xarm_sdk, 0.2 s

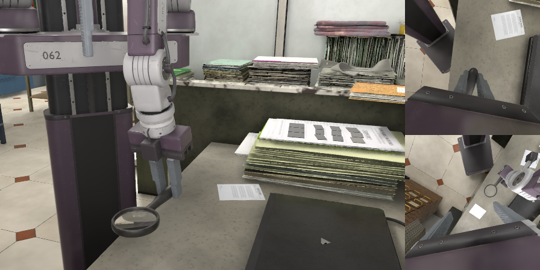R 405 -146 367, 0 0 -100, 0 100 0, 110. L 336 67 76, -16 20 -97, 77 63 0, 24. Camera 972 -182 404, -85 43 -30, 45 89 1
right.set_servo_cartesian([405.3, -146.3, 367.0, -180.0, -0.1, -179.9])
right.set_gripper_position(850)
left.set_servo_cartesian([336.1, 67.0, 76.4, 179.8, -14.5, 129.5])
left.set_gripper_position(186)

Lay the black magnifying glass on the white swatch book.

right.set_servo_cartesian([405.8, -146.4, 366.8, -179.9, 0.0, -179.9])
left.set_servo_cartesian([336.5, 66.8, 76.1, 180.0, -14.1, 129.4])
left.set_gripper_position(0)
